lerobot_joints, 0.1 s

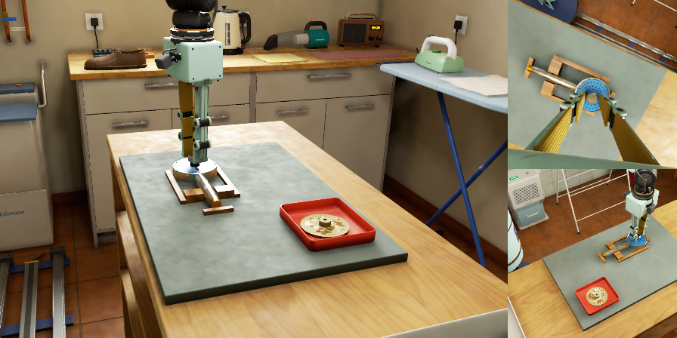R joints 40 39 103 0 38 -145, 619 -493 83, 0 0 -100, 97 25 0, 38. Torso joints 114. Camera -480 -229 483, 87 -32 -37, -34 -94 2
{"j1.pos": 39.9, "j2.pos": 39.3, "j3.pos": 103.1, "j4.pos": 0.1, "j5.pos": 37.7, "j6.pos": -144.6, "grip.pos": 22, "t1.pos": 114.0}

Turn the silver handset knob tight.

{"j1.pos": 39.9, "j2.pos": 39.3, "j3.pos": 103.1, "j4.pos": 0.1, "j5.pos": 37.7, "j6.pos": -144.3, "grip.pos": 10, "t1.pos": 114.0}
